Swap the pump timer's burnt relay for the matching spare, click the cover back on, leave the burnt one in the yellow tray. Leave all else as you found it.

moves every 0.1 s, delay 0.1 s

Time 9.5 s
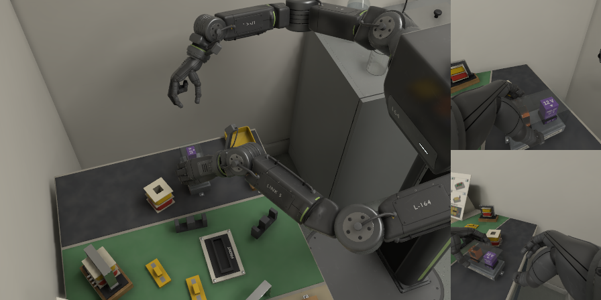C552 R473729469517583447405500470034t513516605i520562605m505563605r492534556l482533550e554705534 L478749430482580557595500530064t513499604i518423605m503422605r490421602l477419590e567713363

Lt500488500i500513500m500512500r500512500l500509502
L501499500t500501500i500506501m500512500r500512500l500511500
Lt500492500i500503500m500501500r500501500l500505500
Lt501475497i500510499m500503499r500501500
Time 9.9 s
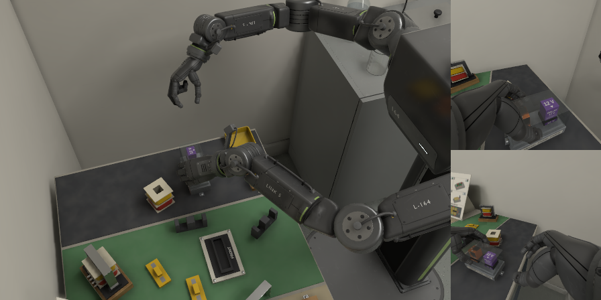C552 R473729469517583447405500470034t513516605i520562605m505563605r492534556l482533550e554705534 L478749430482580557595500530051t513495604i518431606m503432606r489432603l477432592e567713363

Lt503460490i499517497m500506498r500503499l500502500
Lt503459488i499519496m500509497
Lt503459487i499522495m500511497
Lt504460488l501504501
Li500522496l501505501
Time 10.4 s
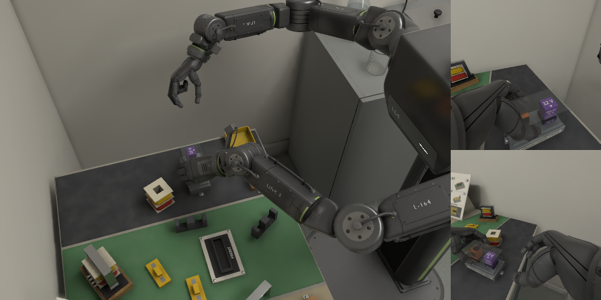C552 R473729469517583447405500470034t513516605i520562605m505563605r492534556l482533550e554705534 L478749430482580557596500529048t513491605i517431605m503430605r489430602l476431592e567713363

Ll501504501
L501494500
L501488500l501503500
L501481500
L502473499
L502465499e494482495
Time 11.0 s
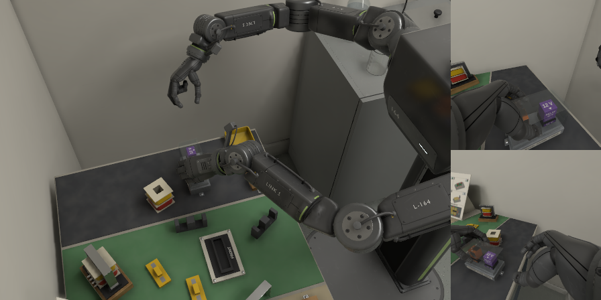C552 R473729469517583447405500470034t513516605i520562605m505563605r492534556l482533550e554705534 L478747430482580557596500529048t514491605i517431605m503431605r489431602l477432592e567712363

L503457496t501460488m501511498r501505500
L507457483
L512463467
L517474450t500460488
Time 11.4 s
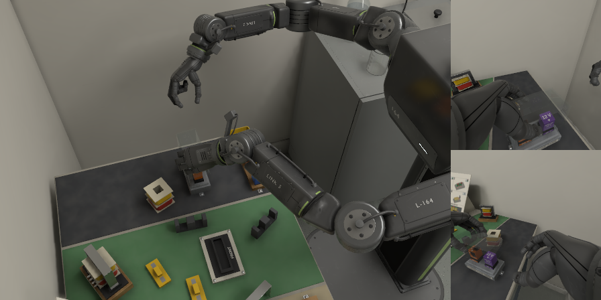C552 R473729469517583446405500470034t513516605i520562605m505563605r492534556l482533550e554705534 L478735429482580557595500530048t515491605i517431605m503431605r489431602l477432592e565707360

R502499497 L521484441e521496448
R503500489502500501500 L522491436e525497447
R505503479503500501500 L523494435
R507506463506500502500 L522495437
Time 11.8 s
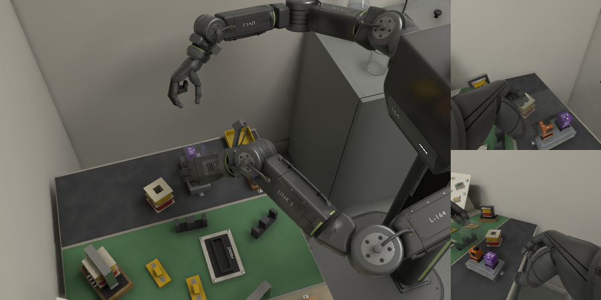C552 R473729468517583447405500470034t513516605i520562605m505563605r492534556l482533550e553705534 L483729413482580557595500530048t514491605i517431605m503431605r490431602l477432592e571705345

R509509449508500503500 L521495441t499460488l501503500
R511511437510500503500 L517497451
R512512431511500504500 L513497463
R512513431511500504500 L508498477
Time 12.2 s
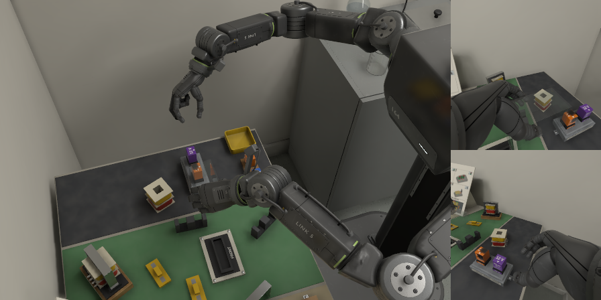C552 R475732455515587453405500470034t513516605i520562605m505563605r492534556l482533550e549708528 L489727395482580557595500530048t514491605i517431605m503431605r490431602l477432592e580705331

R511513436510500504500
R509515447508500503500
R508517460506500503500 L502499499
R507522472
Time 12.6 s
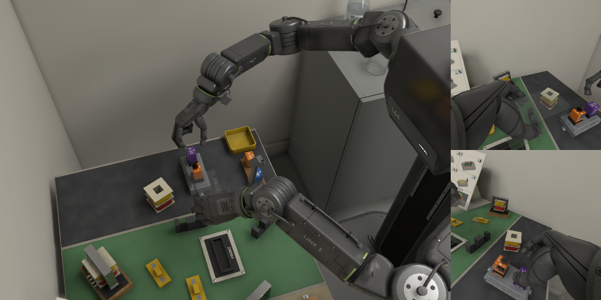C552 R478737435512592463405501470034t513516605i520562605m505563605r492534556l482533550e542713516 L491727389482580557595500530048t513491605i517431605m503431605r490431602l477432591e583704328

R506526482
R505527488
R503525492
R503517495
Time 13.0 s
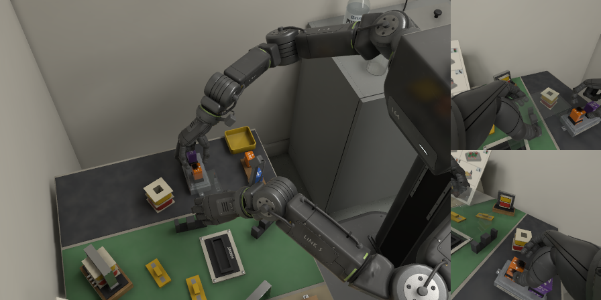C552 R479744428511593466405500470034t513516605i520562605m505563605r492534556l482533550e541717511 L491727389482580557595500530048t513491605i517431605m503431605r490431602l477432591e583704328

R502510497
hold
hold
Lt499460488
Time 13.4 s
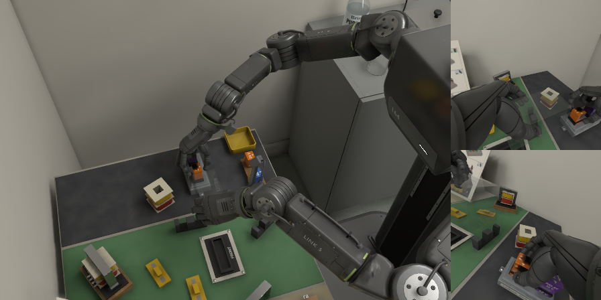C552 R479749427511593466405500470034t513516605i520562605m505563605r492534556l482533550e541718510 L491727389482580557595500530048t513491605i517431605m503431605r490431602l477432591e583704328

hold
Rt500503500i500498500m500498500
Rt500509500i500492500m500492500
Rt500512500i500489500m500489500
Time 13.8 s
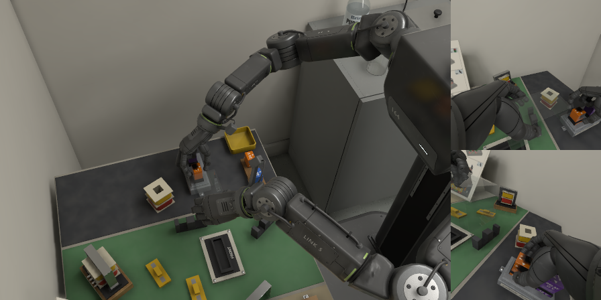C552 R479749427511593466405500470033t513517605i520562605m505562605r492534556l482533550e541718510 L491727389482580557595500530048t513491605i517431605m503431605r490431602l477431591e583704328

Rt500506500i500494500m500494500
Rt501509498i500497499m500498499r500500499l500500499
Rt502522491i499491496m500492496r500500497l500500498
Rt504534483i498484494m499486493
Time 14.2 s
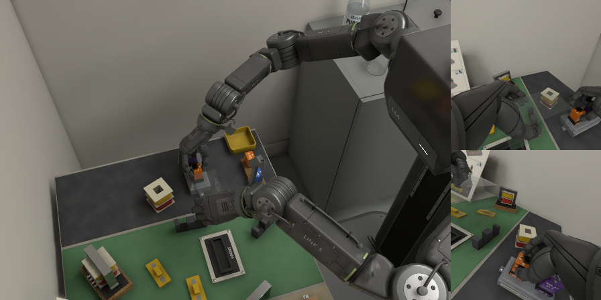C552 R479749427511593466405500470018t513524605i520555605m505555605r492534555l482533550e541718510 L491727389482580557595500530048t513491605i517431605m503431605r490431602l477431591e583704328

Rt504534482i498484493m499485492r500500497l501500498
R501497500t504534482i497481493m499483492l501500498
R500492500r500500498
R501486500r500500498l500500498
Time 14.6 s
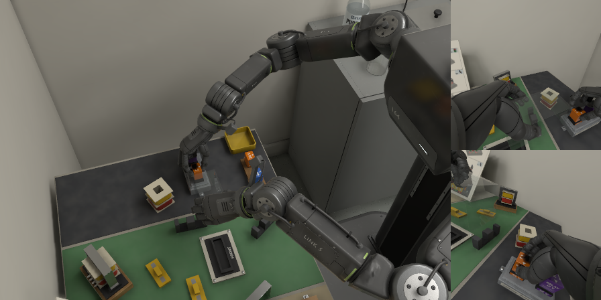C552 R480749427511593466405500470016t513526604i520554605m505554604r492534552l483533547e541719510 L491727389482580557595500530048t513491605i517431605m503431605r490431602l477431591e583704328

R501479500t505534482r500500498
R502472501
R507466507r500500498l500500498
R514470515
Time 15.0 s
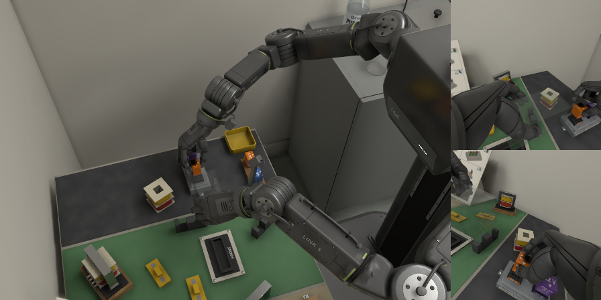C552 R479743427510593466405500470016t512526604i520554605m504554605r492534550l482533545e541717510 L491727389482580557595500530048t513491605i517431605m503431605r490431602l477431591e583704327

R523479529 Ll500504501
R533489541
R540498550r499501499l500501499
R545502554500500499500
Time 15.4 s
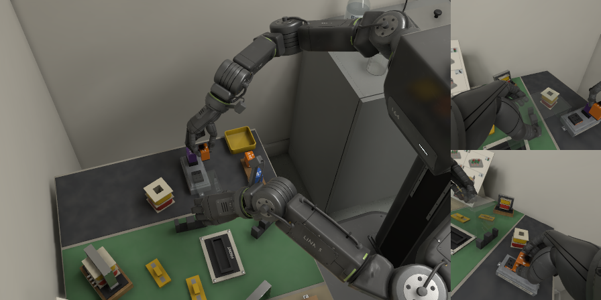C552 R486737435510593466405499470016t513526604i520554605m504554605r492534548l482533544e543713518 L491727389482580557595500530048t513491605i517431605m503430605r490431602l476431592e583704328

R545503555 Lt499460487l501503500
R545505554
R541513550r500501499l500501499
R536520543
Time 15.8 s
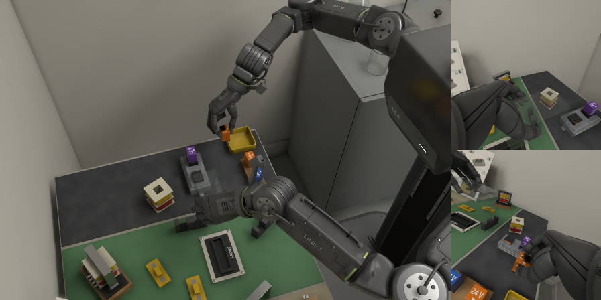C552 R499738452510593465404499471016t513526604i520554605m504554605r491534547l482534543e556704536 L491727389482580557595500530048t512491605i517431605m503430605r490430602l476431592e583704328

R528525532
R520523522
R512516512
hold
